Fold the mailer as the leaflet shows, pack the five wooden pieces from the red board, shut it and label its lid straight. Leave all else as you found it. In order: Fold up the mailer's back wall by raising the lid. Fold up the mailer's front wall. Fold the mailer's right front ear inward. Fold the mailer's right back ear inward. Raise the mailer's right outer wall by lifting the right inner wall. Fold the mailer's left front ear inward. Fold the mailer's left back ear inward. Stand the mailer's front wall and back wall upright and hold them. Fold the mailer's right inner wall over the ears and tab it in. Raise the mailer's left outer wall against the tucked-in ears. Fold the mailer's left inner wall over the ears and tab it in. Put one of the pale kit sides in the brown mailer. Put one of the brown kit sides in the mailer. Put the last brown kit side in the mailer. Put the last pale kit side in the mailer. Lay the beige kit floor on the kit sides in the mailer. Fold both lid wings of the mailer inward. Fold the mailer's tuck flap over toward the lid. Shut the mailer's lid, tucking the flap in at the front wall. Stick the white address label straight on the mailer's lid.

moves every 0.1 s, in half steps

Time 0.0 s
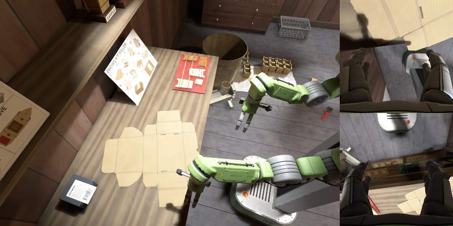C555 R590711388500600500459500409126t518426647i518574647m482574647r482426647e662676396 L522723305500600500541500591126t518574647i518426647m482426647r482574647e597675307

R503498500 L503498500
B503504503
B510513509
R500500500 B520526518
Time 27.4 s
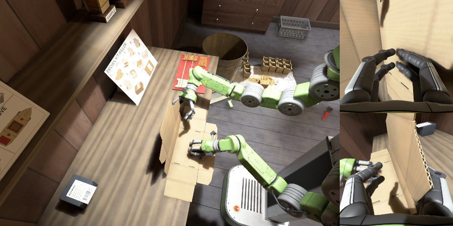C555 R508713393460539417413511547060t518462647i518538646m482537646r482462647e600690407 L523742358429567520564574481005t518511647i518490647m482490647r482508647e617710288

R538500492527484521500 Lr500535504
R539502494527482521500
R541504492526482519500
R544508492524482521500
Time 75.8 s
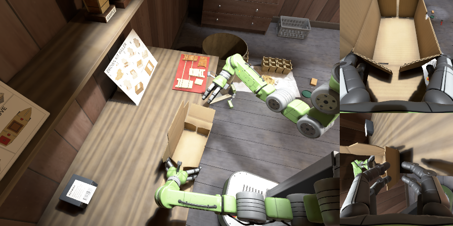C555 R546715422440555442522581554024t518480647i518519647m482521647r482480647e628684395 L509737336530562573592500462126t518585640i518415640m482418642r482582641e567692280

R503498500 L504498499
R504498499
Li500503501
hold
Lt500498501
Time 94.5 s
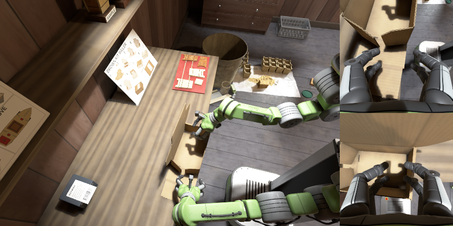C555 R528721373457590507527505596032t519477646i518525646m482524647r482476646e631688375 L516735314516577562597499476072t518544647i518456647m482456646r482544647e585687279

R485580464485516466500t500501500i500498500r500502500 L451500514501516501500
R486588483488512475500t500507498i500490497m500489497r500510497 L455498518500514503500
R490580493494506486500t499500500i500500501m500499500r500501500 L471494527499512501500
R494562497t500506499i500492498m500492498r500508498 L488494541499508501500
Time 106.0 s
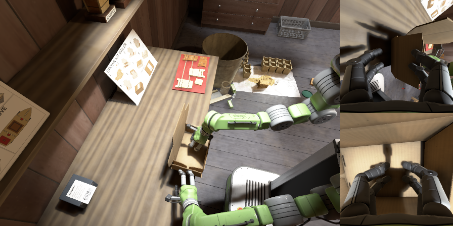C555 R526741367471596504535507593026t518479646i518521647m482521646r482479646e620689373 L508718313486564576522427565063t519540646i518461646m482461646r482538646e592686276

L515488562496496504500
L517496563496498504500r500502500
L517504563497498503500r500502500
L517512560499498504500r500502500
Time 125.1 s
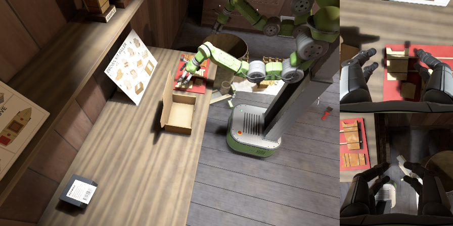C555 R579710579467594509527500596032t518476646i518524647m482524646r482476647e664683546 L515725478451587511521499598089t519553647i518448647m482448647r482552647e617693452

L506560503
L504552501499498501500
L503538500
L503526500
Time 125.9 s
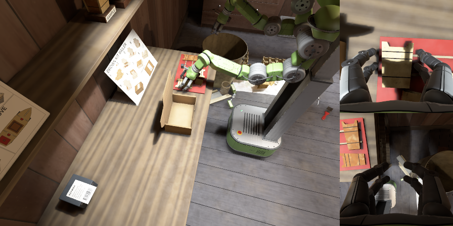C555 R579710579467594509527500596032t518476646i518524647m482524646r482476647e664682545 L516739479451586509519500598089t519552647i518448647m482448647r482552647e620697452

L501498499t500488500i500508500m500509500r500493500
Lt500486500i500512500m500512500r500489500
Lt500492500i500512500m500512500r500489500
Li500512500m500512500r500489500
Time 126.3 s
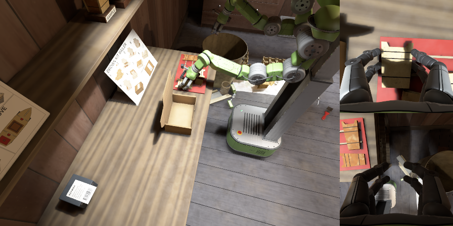C555 R579710579467594509527500596032t518476646i518524647m482524646r482476647e664682545 L516739479451587509519500598063t519539647i518460647m482458647r482544647e620697452

Lt500498500i500505500m500499500r500501500
Lt500496500i500505500m500499500
Lt500495500i500504500
Lt500495500i500504500
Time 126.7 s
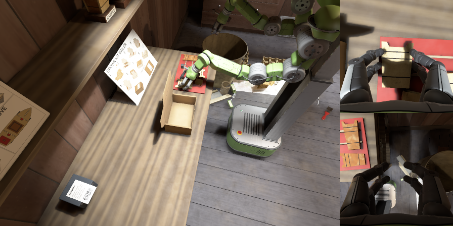C555 R579710579467594509527500596032t518476646i518524647m482524646r482476647e664682545 L516739479451587509519500598053t519535647i518466647m482457647r482545647e620697452

Lt500498500i500503500m500505500r500496500
Lt500495499i500509498m500512499r500488499
Lt500490498i500516496m500519498r500481498
Lt500489497i500517495m500522496r500478497
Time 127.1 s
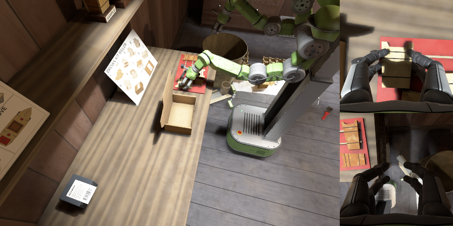C555 R579710579467594509527500596032t518476646i518524647m482524646r482476647e664682545 L516739479451587509519500598033t519527645i518478644m482459647r482543647e620697452

hold
Lt500507502i500488503m500509500r500488500
L501492499m500511500r500485500
L501480499m500513500r500483499
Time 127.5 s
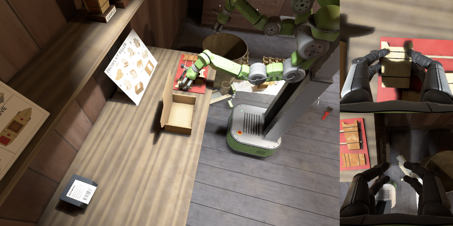C555 R579710579467594509527500596032t518476646i518524647m482524646r482476647e664682545 L516738479451587509519500598042t519530647i518472646m482458647r482542647e620697452

L503448500i500494501m500515499r500482498
L503426500m500518499r500480498
L503442500m500520498r500479497
Lm500522497r500477497
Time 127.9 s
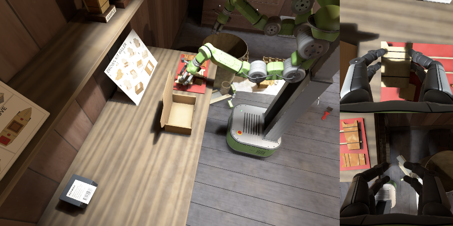C555 R579710579467594509527500596032t518476646i518524647m482524646r482476647e664682545 L516726479451586509519500598047t519532647i518469646m482457648r482541647e619693452

Lm500524496r500476496
Lm500526495r500474495
Lm500528495r500473495
Lm500530494r500471494
L501490499m500531493r500470493
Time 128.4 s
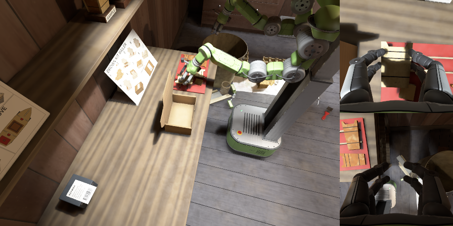C555 R579710579467594509527500596032t518476646i518524647m482524646r482476647e664682545 L516727479451587509519500598047t519532647i518469646m482458648r482541647e618693452

L507448493m500533492r500468492
L515410478m500534492r500466492
L530428443501504499500m500536491r500465491
L539470407500506497500m500538490r500463490
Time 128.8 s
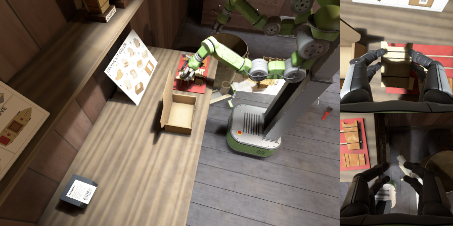C555 R579710579467594509527500596032t518476646i518524647m482524646r482476647e664682545 L519714473451586510520500598047t519532647i518469646m482458647r482541647e619689450

L519494385500506497500m500539489r500462489
Re497498500 L493500377500506497500m500541488r500461488e486502456
L476504375499508496500m500542487r500459487
L469502379497508497500m500543487r500458487
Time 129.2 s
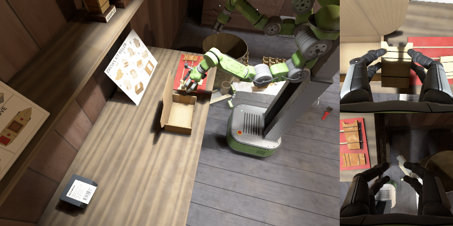C555 R579709579467594509527500596032t518476646i518524647m482524646r482476647e664682545 L519713448453587513525499597047t519532647i518469646m482458647r482541647e619689441

L468502380499506499500m500545486r500457486
L469506382499504499500m500546486r500456486
L470526390499504499500m500547485r500455485
L467552407r500454485
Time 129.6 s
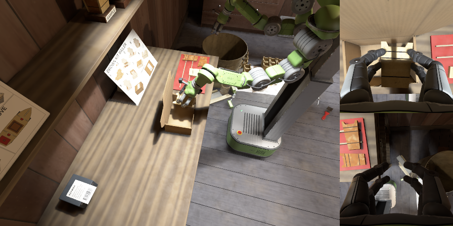C555 R579710579467594509527500596032t518476646i518524647m482524646r482476647e664682545 L511716423455588515530499596047t519532647i518469646m482458647r482541647e610685430

L475586440
L487606471
L497594492
L503566500t500506500i500494500m500542487r500459487
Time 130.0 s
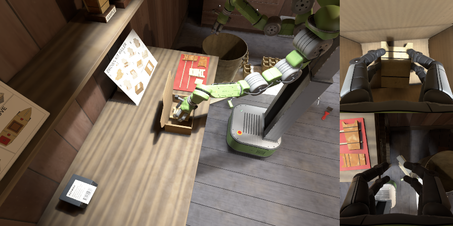C555 R578710579467594509527500596032t518476646i518524647m482524646r482476647e664682545 L507736414456589515530499595047t519532647i518468646m482458647r482541647e608690426

L504534504t500511500i500489500m500537490r500464490
Lt500516499i500484500m500532492r500469492
L503500503t500514500i500485500m500528494r500473494
Lm500526495r500475495
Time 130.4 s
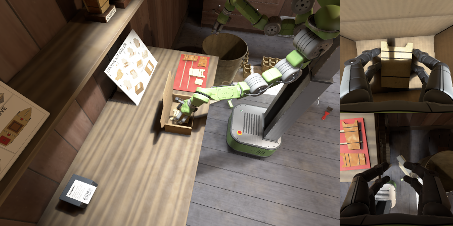C555 R579709579467594509527500596032t518476646i518524647m482524646r482476647e664682545 L507740414455588514530500596077t519547647i518454647m482458647r482541647e609692427

Lm500525495r500476495
Lm500523496r500478496
Lm500521496r500479496
Lm500519496r500481496
Lm500518497r500483497
Lm500516497r500484497
Lm500514498r500486498
Lm500513498r500488499
Lm500511499r500489499
Lm500509499r500491499
Lm500508500r500492500
Lm500506500r500494500
Lm500504500r500495500
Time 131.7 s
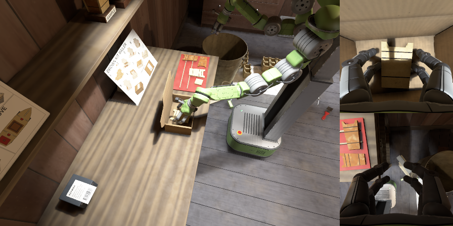C555 R579710579467594509527500596032t518476646i518524647m482524646r482476647e664682545 L507741414455588514530500596086t519551647i518449647m482457647r482543647e609692427

Lm500503500r500497500
Lm500501500r500498500
Lm500499500r500500501
Lm500498500r500501500
Lm500497500r500502500
Lm500497500r500504500
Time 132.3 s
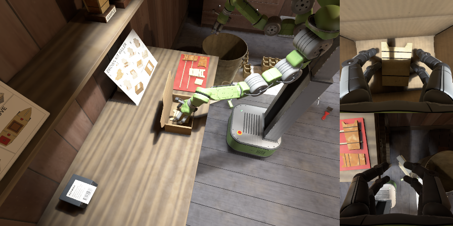C555 R579710579467594509527500596032t518476646i518524647m482524646r482476647e664682545 L507741414455588514530500596086t519551647i518449647m482455647r482544647e609692427

Lm500495500r500506500
Lm500495500
Lr500504500
hold
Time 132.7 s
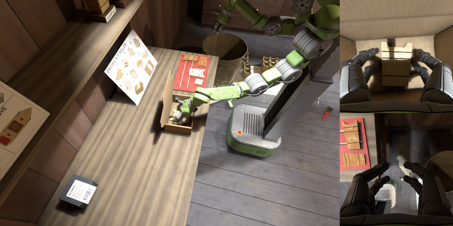C555 R579710579467594509527500596032t518476646i518524647m482524646r482476647e664682545 L507741414455588514530500596086t519551647i518449647m482450647r482551647e609692427

hold
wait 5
L501472501
L504444501
L508414500
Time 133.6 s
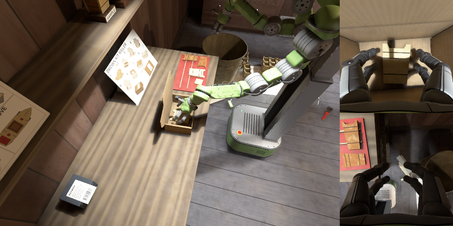C555 R579710579467594509527500596032t518476646i518524647m482524646r482476647e664682545 L507735415455588514529500596086t519551647i518449647m482450647r482551647e609690427

L516398504
L522398526
L525418557t500496500i500503500m500503500r500498500
L524452587t500494500i500505500m500505500r500496500
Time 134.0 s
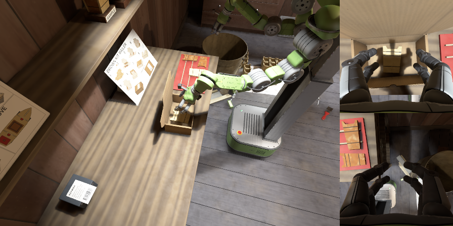C555 R579709579467594510527500596032t518476646i518524647m482524646r482476647e664682545 L511716420455588514529500596085t519550647i518449647m482450647r482551647e611684429

L523482608i500505500
L524496617i500504500m500504500r500496500
L524498617m500502500r500497500
L524498614501498501500t500502500i500503500m500503500
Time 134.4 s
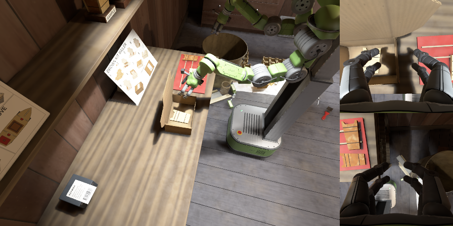C555 R579710579467594509527500596032t518476646i518524647m482524646r482476647e664682545 L516714444455588513529500596074t519545647i518455646m482455647r482546647e616686439

L525498613t500496500i500510500m500510500r500491500
L522502613501498501500t500501500i500501500m500501500r500500499
L519506613501498501500t500499500i500498500m500498500r500501500
L516510616501498501500r500503500
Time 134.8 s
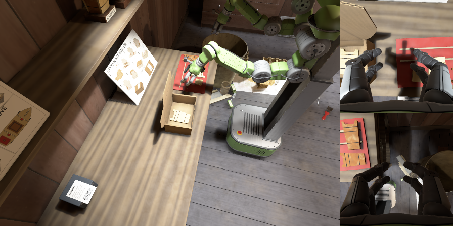C555 R579710579467594509527500596032t518476646i518524647m482524646r482476647e664682545 L520714468453588513527500596071t519545647i518458647m482458647r482543647e620687448

L515512614501498501500
L515512614501496501500
L516512613
L516512613501498501500
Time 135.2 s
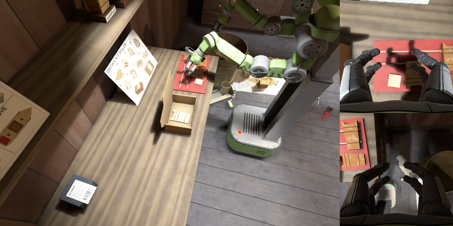C555 R579710579467594509527500596032t518476646i518524647m482524646r482476647e664682545 L523717493453587512525500597073t519544647i518456647m482456647r482544647e620687457

L515510611501498501500
L515512611501498501500
L515512614501498501500
L516512613501498501500
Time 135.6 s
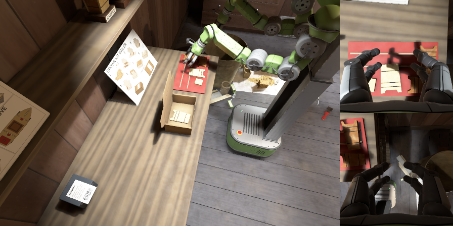C555 R579710579467594510527500596032t518476646i518524647m482524646r482476647e664682545 L526720518452587511523500597073t519544647i518456647m482456647r482544647e618684469

L515512611501498501500
L515512611501498501500
L513510604
L510504565
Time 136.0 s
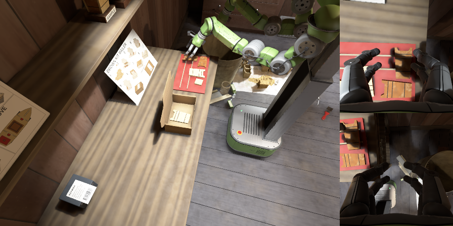C555 R579710579467594509527500596032t518476646i518524647m482524646r482476647e664682545 L529723542451587510521501598073t519544647i518456647m482456647r482544647e615678482

L505500521
hold
L501498493
hold
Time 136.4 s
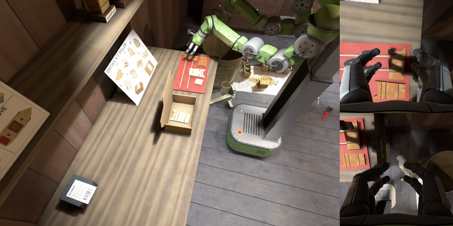C555 R579710579467594509527500596032t518476646i518524647m482524646r482476647e664682545 L529723545451587510521500598073t519544647i518456647m482456647r482544647e615677484

hold
L500500497
L500500494
hold
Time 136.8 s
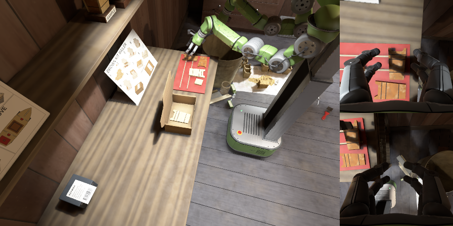C555 R579710580467594509527500596032t518476646i518524647m482524646r482476647e664682545 L529723544451587511521500598073t519544647i518456647m482456647r482544647e615678484

hold
hold
hold
L504526499
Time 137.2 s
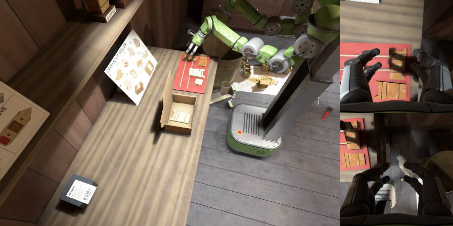C555 R579710579467594509527500596032t518476646i518524647m482524646r482476647e664682545 L529724544451587511521500598073t519544647i518456647m482456647r482544647e615678484

L506552500
L506560500
L503550500
L503538497
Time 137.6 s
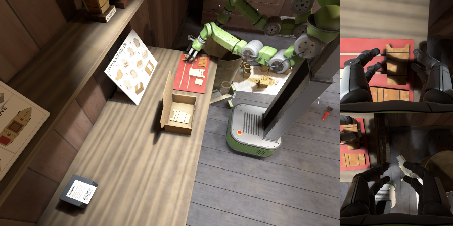C555 R579710579467594509527500596032t518476646i518524647m482524646r482476647e664682545 L530736544451587510521500598073t519544647i518456647m482456647r482544647e616682484

L503524497
L501510496
hold
hold
L501498499t500498500i500503500m500503500r500498500
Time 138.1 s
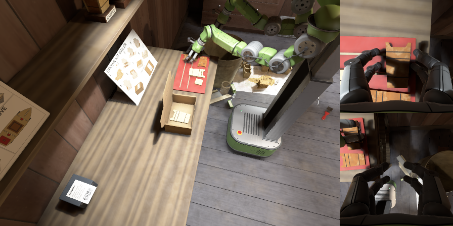C555 R579710579467594509527500596032t518476646i518524647m482524646r482476647e664682545 L530738544451587511521500598073t519544647i518456647m482456647r482544647e616683483

Lt500492500i500509500m500508500r500492500
Lt500489500i500512500m500512500r500488500
Lt500488500i500512500m500512500r500488500
Lt500488500i500512500m500512500r500488500
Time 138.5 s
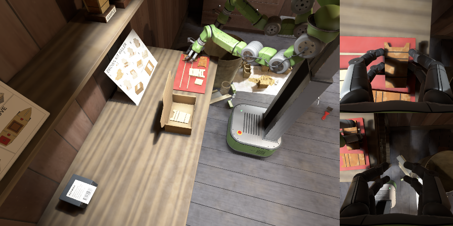C555 R579710579467594509527500596032t518476646i518524647m482524646r482476647e664682545 L530738544451587511521500598048t519532647i518468647m482465647r482535647e616683483

Lt500499499i500501499m500502499r500497499
Lt500498499i500505499m500509498r500491498
Lt500494498i500511497m500517496r500483496
Lt500489497i500516496m500522495r500478495
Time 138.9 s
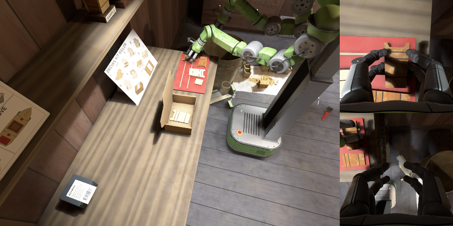C555 R579710579467594509527500596032t518476646i518524647m482524646r482476647e664682545 L530738544451587511521500598033t519526646i518477645m482466647r482534647e616683483

Lr500479495
Li500506498
Lt500499500
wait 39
L501492499
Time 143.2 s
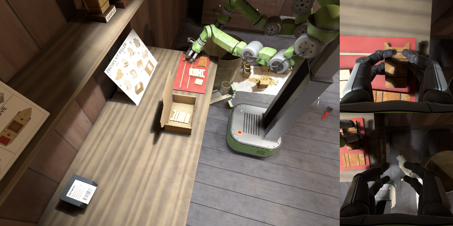C555 R579710579467594509527500596032t518476646i518524647m482524646r482476647e664682545 L530738544451587511521500598018t519520644i518486642m482467647r482534647e616683483

L501482499
L501448499
L503424497
L503440497
